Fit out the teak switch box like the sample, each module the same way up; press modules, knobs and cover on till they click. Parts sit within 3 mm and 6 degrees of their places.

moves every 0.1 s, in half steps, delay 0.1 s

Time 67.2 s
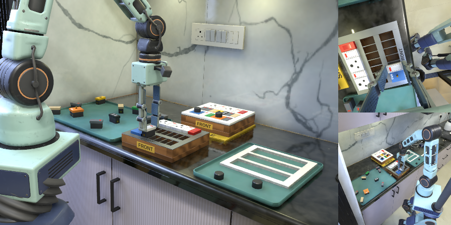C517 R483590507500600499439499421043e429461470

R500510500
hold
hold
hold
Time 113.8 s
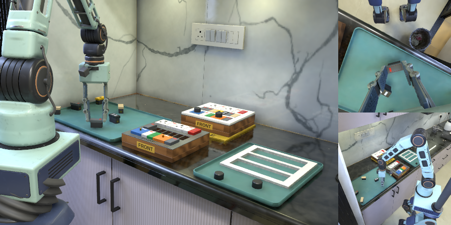C517 R435597549500600500400500497043e419465488

R549432488498476500500
R580448479498464500500
R601470471498456500500
R608488464500452500500
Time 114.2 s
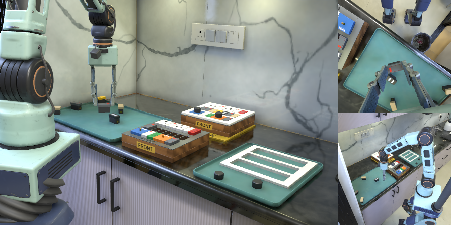C517 R445582546500600500402500480043e420462479

R605496458500448500500
R602500450500448498500
R596502445500450498500
R587500442500456498500
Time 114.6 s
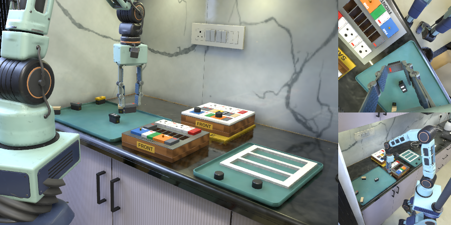C517 R468581537499600500416499445043e426462477

R575500444500464498500
R562500450500470498500
R549500459500478498500
R529500476
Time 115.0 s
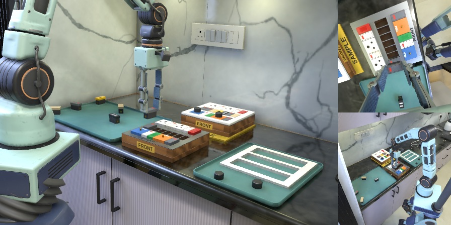C517 R485581525500600500435500424043e430463475

hold
hold
hold
hold
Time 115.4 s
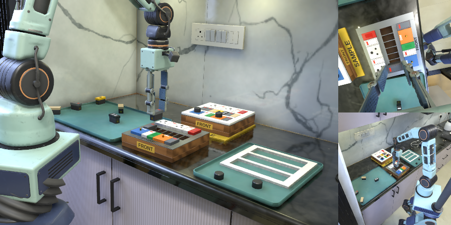C517 R488581522500600500439500421043e431463475

hold
R500510500500500502500
R500520500
R500526500
R500526500
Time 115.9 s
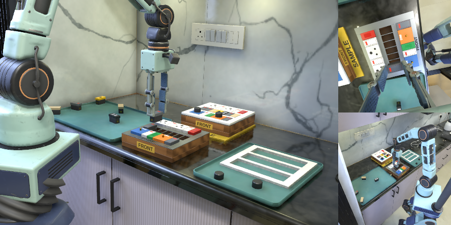C517 R489583522499600500439500421043e432463476

R500522500
R500520500
R498518500
R500518500
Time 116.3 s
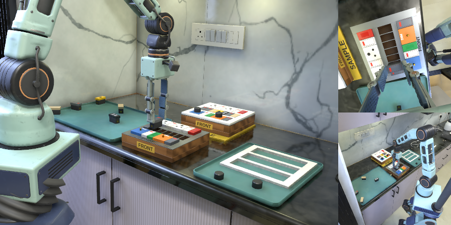C517 R488588522499600500439500421043e434464478

R500522500
R500526500
R500530500
hold
